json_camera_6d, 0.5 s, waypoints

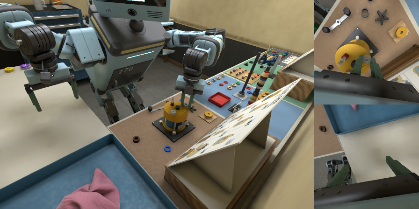R -342 -13 587, -6 79 61, -75 37 -55, 110. L 129 -4 755, -6 80 60, 96 21 -17, 23. Base. Camera 577, 6 -79 -61
{"right": {"position": [-0.342, -0.013, 0.587], "rotation": [0.659, 0.489, -0.571, -0.749, 0.365, -0.553], "gripper": 0.110}, "left": {"position": [0.129, -0.004, 0.755], "rotation": [0.263, -0.568, 0.780, 0.963, 0.208, -0.173], "gripper": 0.023}, "base": [0.000, 0.000, 0.000]}

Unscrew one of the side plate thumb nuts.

{"right": {"position": [-0.342, -0.014, 0.587], "rotation": [0.659, 0.488, -0.572, -0.749, 0.363, -0.554], "gripper": 0.110}, "left": {"position": [0.129, -0.005, 0.757], "rotation": [-0.742, -0.448, 0.499, 0.667, -0.417, 0.618], "gripper": 0.013}, "base": [-0.001, 0.000, 0.000]}
